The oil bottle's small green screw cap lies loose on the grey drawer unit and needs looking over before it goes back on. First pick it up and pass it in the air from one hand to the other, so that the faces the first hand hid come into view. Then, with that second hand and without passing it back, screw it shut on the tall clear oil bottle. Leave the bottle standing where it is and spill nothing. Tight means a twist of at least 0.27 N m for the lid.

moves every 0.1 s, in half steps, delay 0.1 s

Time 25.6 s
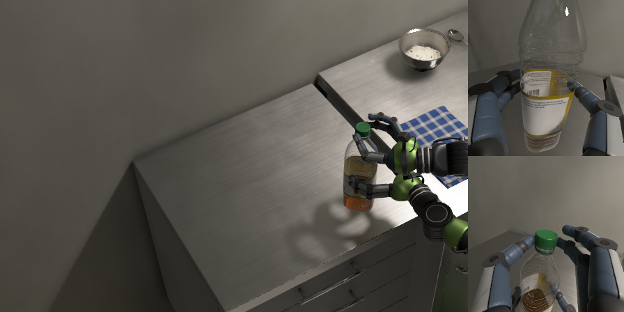C547 R554837575433497574572476565035t500475645i512533647m488521651e684857569 L554873576414500551551501586068t500542645i512457647m488457647e649857469

R498500496499554502500
R497500498499554502500
R497500498499556502500
R497500498500556500500
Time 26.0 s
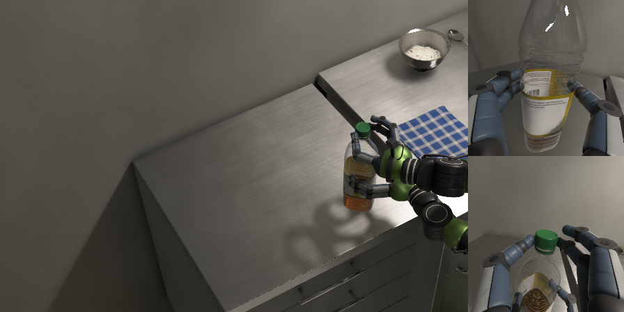C547 R553837575452496588586477546035t500475645i512533647m488521651e671856563 L554873576414500551551501586068t500542645i512457647m488457647e649857469

R497500498500556500500
R497500498500556500500
R497500498499556502500
R496500499499554502500
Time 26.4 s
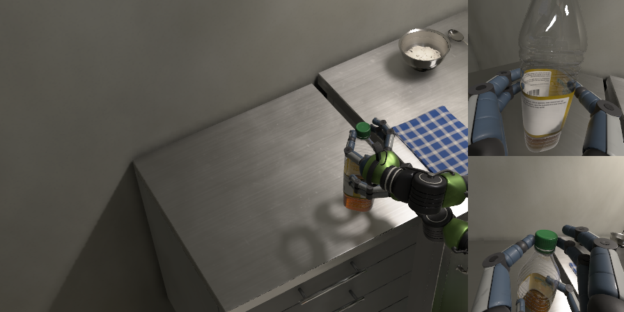C547 R553837574483496598596477516035t500475645i512533647m488521651e657852556 L554873576414500551551501586068t500543645i512457647m488457647e650857469

R496500499499554502500
R496500502499554502500
R496500502498554499500
R496500502498554499500
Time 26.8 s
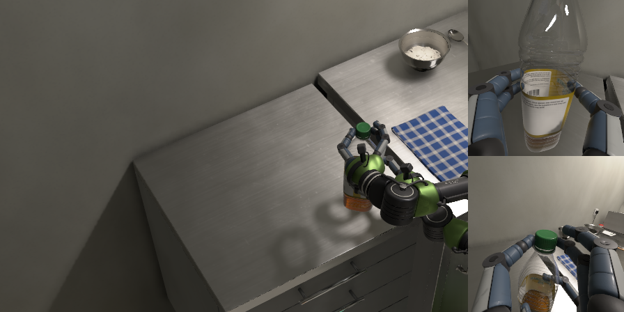C547 R553837574511496599597477488035t500475645i512533647m488521651e642844551 L554873576414500551551501586068t500543645i512457647m488457647e650857469

R496500502498554499500
R498500503499548502500
R499500504499540502500
R500500503499528502500
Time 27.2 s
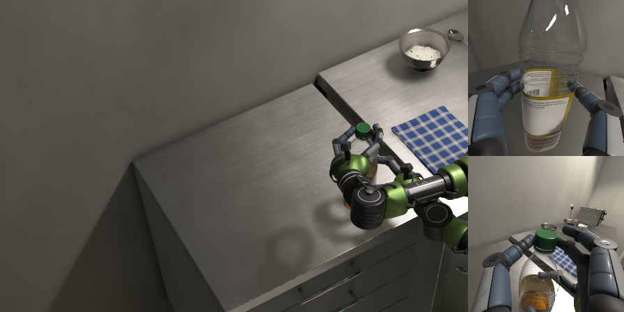C547 R552837574538496592590476462035t500475645i512533647m488521651e627833547 L554873576414500551551501586068t500543645i512457647m488457647e650857469

hold
hold
hold
hold
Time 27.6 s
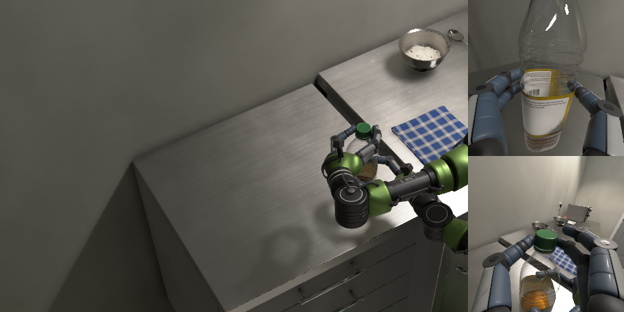C547 R552837574548496587585477452035t500475645i512533647m488521651e621826546 L554873576414500551551501586068t500543645i512457647m488457647e650857469

hold
R503500502500498500500t500499500m500486496
Rt500499500m500495499
R504500501499492502500i500501500m500501500
